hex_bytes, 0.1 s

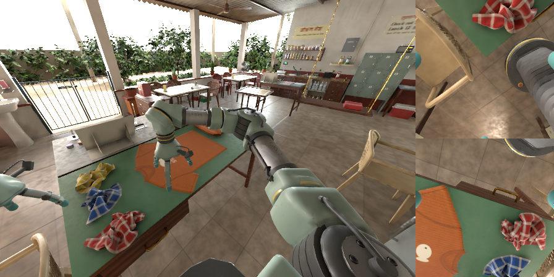R -140 404 402, 0 100 0, -82 0 -58, 142, tips 0 -82 147, 71 41 147, -71 41 147. L -504 394 207, 0 100 0, 82 0 57, 142, tips 0 82 147, 71 -41 147, -71 -41 147. Base. Head -35 32. Camera 1549, 0 53 85, 100 -1 0

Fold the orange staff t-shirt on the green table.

7FE7F480380080080000080080080080080080080080080080280C7FE80080080000080080080080080080080080080082A74580D800800
